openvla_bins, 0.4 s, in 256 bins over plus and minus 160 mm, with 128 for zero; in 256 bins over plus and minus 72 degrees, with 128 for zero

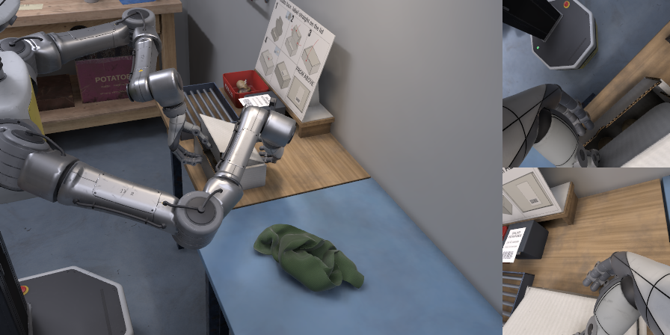R 4 -65 1462, -70 7 71, 69 31 66, 74, tips 11 6 134, 24 96 135, 7 97 135, -11 97 131. L -143 -48 1429, 75 50 43, 63 -74 -24, 29, tips 15 -27 134, 25 -72 136, 7 -72 135, -11 -72 131. Base. Camera 924, 4 -80 -60

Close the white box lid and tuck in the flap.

127 129 128 129 131 127 192 128 128 128 128 128 128 128 128 128 128 128 128 128 128 128 128 128 128 62 129 119 128 128 130 129 128 131 128 128 130 128 128 128 128
